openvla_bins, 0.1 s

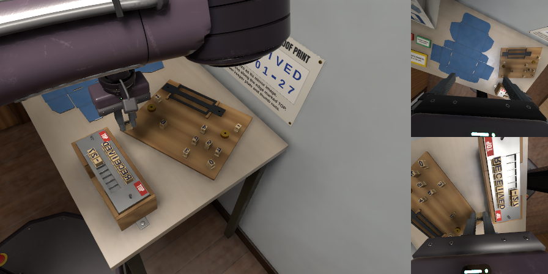R -181 -32 653, -8 60 80, -86 37 -36, 15. L -245 -461 628, -9 61 79, 82 50 -29, 110. Base. Camera 635, 8 -60 -79

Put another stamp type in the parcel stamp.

120 142 117 129 124 122 0 128 128 128 128 128 128 255 128 128 128
